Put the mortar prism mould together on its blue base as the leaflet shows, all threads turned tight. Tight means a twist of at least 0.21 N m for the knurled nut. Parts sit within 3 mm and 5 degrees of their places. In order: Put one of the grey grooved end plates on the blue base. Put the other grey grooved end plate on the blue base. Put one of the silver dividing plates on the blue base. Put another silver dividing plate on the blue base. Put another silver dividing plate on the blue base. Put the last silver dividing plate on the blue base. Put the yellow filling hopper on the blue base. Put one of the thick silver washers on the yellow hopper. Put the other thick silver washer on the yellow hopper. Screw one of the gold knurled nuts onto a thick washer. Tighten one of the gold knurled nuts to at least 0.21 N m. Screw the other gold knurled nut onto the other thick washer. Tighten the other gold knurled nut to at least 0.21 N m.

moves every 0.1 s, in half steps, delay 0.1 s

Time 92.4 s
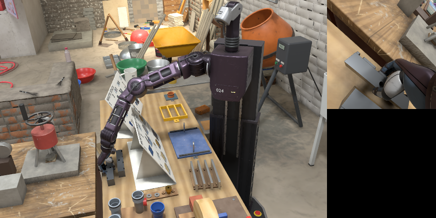C529 R418752554537593507409537482030t513520604i524562605m504563605r489558603l477560592e459657592

R501474498
R501462498
R502450501500500500500
R502444501
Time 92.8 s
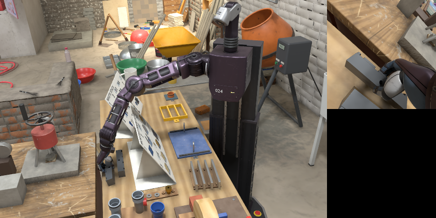C529 R418749554537593507409538482028t515522604i521563606m504563605r490556602l477560591e458654594

R504446501
R503444500
R501456498
R500470500
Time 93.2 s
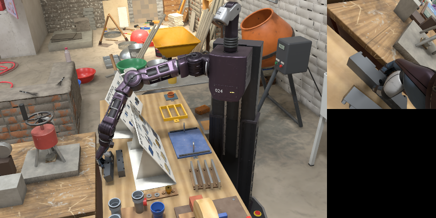C529 R418742554537593508409538482028t515523604i521563606m504563605r490556602l477559591e456650597

hold
hold
R504470498498500506500
R506452495496500512500
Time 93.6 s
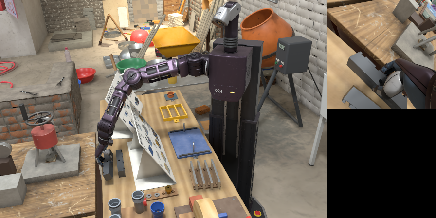C529 R417740554537593508409538482028t515523604i521564606m504563605r490556602l477559591e456648598

R510426490494500518500
R512408487491498521500
R514390478489496524500
R518384473490492523500
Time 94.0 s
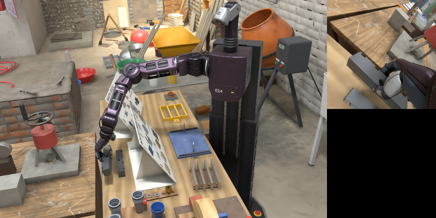C529 R418730552527596505406527481028t515523604i521563606m504563605r490556602l477559591e455642605

R520376467491484521500
R522376464492478517500
R525382461494470511500
R529392459498464506500
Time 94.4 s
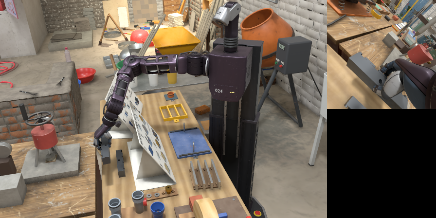C529 R420708546512599500405512471028t515522604i521563606m504563605r490556602l477559591e456637614

R529402459499462502500
R526412462497464500500
R524422468497468500500
R522430471499472502500
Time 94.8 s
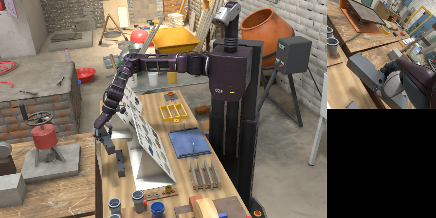C529 R425689537510600502417509446028t515522604i521563606m504562605r490556602l477559591e456634615

R520440477500478500500
R516452482500484500500
R512466491
R507478498499496502500
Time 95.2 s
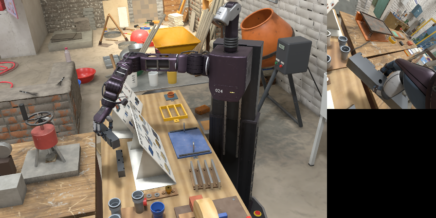C529 R427681533509599504425509435028t515522604i521563606m504562605r490556602l477559591e456632613

R505486504
hold
hold
B497500499
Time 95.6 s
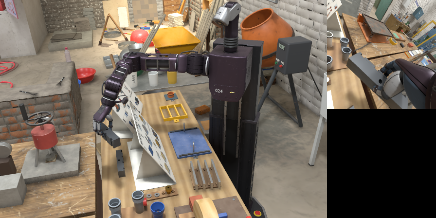C529 R428681532509600504426509434028t515522604i521563606m504562605r490556602l477559591e456632613

B490500495
B478500490
B466500484
B454500479
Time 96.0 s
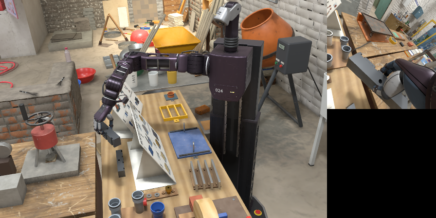C529 R428681536509600504425509435028t515522604i521563606m504562605r490556602l477559591e457632619

B445500474
B438500471
R507486500 B434500469
B431501467
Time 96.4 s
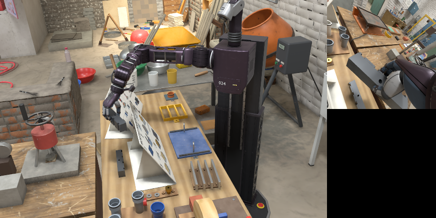C529 R433680568509600503421509440028t515522604i521563606m504562605r490556602l477559591e468632647

B431501467
B432501468
B436500470
B441500472
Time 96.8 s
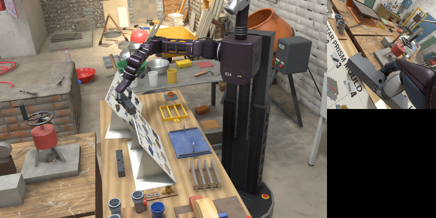C529 R443681607509600502415509448028t515522604i521563606m504562605r490556602l477559591e484632681

B450500476
B458500481
B470500486
B481500491
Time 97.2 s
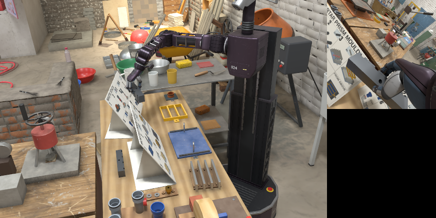C529 R454680638509600501412509454028t515522604i521563606m504562605r490556602l477559591e501632710

hold
hold
hold
hold
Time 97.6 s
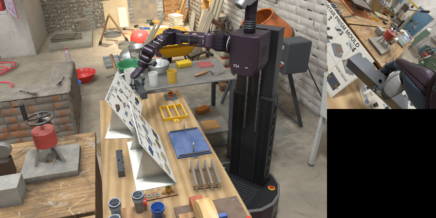C529 R455680642509600501411509455028t515522604i521563606m504562605r490556602l477559591e503632713

hold
hold
hold
hold
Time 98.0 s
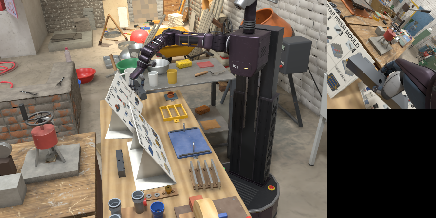C529 R455681642509600501411509455028t515522604i521563606m504562605r490556602l477559591e503632713

hold
hold
R517490500500494500500
R530498501499486502500
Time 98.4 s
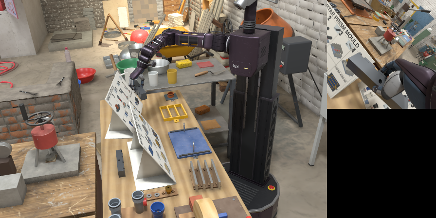C529 R455681641510600501411509455028t515522604i521563606m504562605r490556602l477559591e503632713

R544508498499476502500
R553514498500470500500
R560518496498464499500
R564520498498462499500
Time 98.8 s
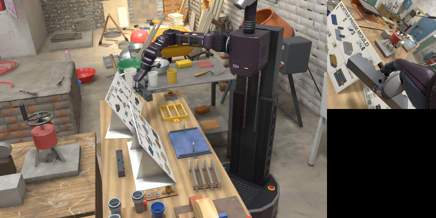C529 R461685641509600503418509443028t515522604i521563606m504562605r490556602l477559591e504633716

R564522498498462499500
R564522498500462500500
R564522496500462500500
R564522496500462500500
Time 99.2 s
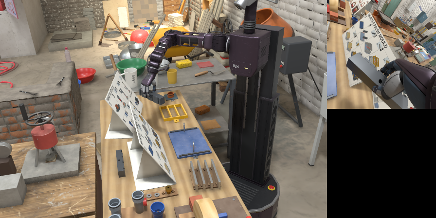C529 R474693641508600505439509421028t515522604i521563606m504562605r490556602l477559591e506636721

R564522496498462499500
R564522498498462499500
R564520498498462499500
R564522498500462500500
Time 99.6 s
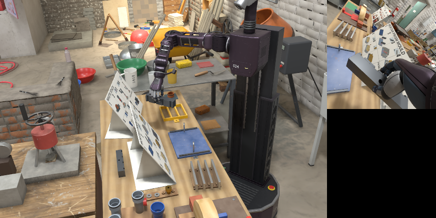C529 R485699640507600506459509409028t515522604i521563606m504562605r490556602l477559591e507637722

R566522497500462500500
R566524497500462500500
R564522496498462499500
R564522496498460499500
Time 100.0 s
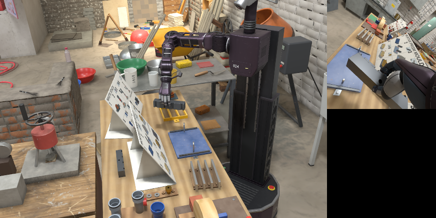C529 R498707640505600508488509401028t515522604i521563606m504562605r490556602l477559591e507639721

R564522498500462500500
R564524498500462500500
R560530496500466500500e487504473
R553536498501470498500
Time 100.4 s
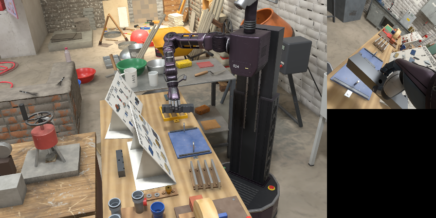C529 R510714639502600509515508401028t515522604i521563606m504562605r490556602l477559591e505640717

R536540497498480499500
R522544500498488499500
R513538501
R508526501500498500500
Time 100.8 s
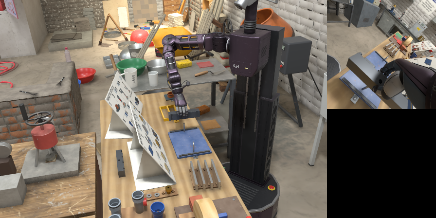C529 R516724639502600509527508404028t515522604i521563606m504562605r490556602l477559591e503642712

R507508499
hold
hold
hold
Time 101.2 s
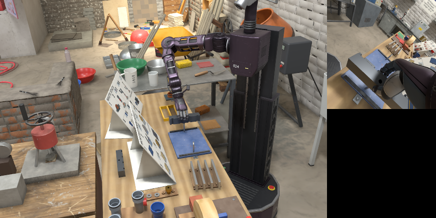C529 R516729639502600509528508404028t515522604i521563606m504562605r490556602l477559591e502644709

R504486500
hold
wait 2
R502488496499500497500
R500490494
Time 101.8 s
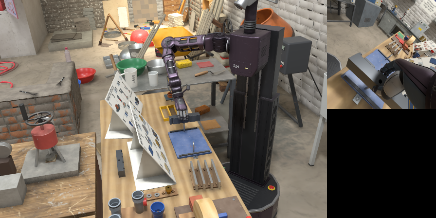C529 R516729639502600509528508404028t515522604i521563606m504562605r490556602l477559591e502644709

R499492493497500497500
R500492494
R503494497
R505496498
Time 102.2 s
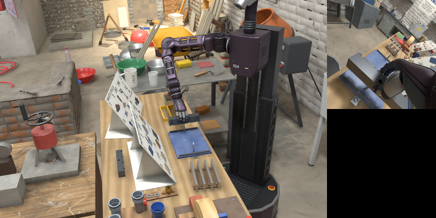C529 R515730637504600508528506404028t515522604i521563606m504562605r490556602l477559591e502644708

R506496500
R506494500
R506492502
R504494502
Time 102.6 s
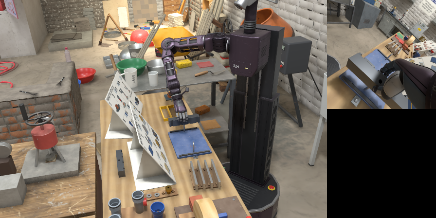C529 R515732637504600508528506404028t515522604i521563606m504562605r490556602l477559591e501645707

R504496502
R503498499
R503498497500500500500
R505496498
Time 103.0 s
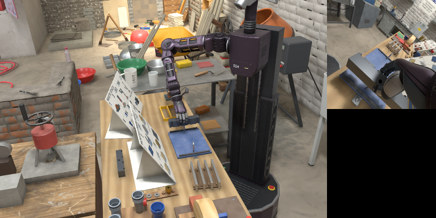C529 R515734638504600508528506404028t515522604i521563606m504562605r490556602l477559591e501646706

R507494499
R506494500
R506494500
R504494502
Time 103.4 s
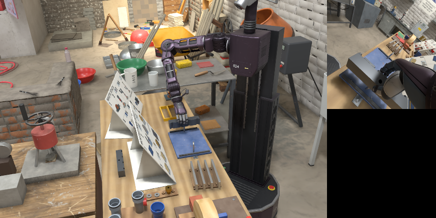C529 R515735637504600508528506404028t515522604i521563606m504562605r490556602l477559591e501647706

R504496500
R504498500
R504500500
R504498500
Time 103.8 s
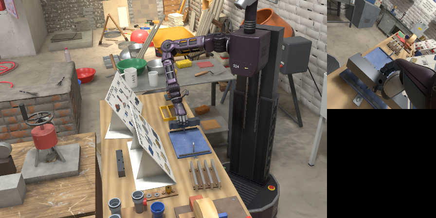C529 R515737638504600508528506404028t515522604i521563606m504562605r490556602l477559591e501647705

R504498500
R505498498
R504500500
R504500500
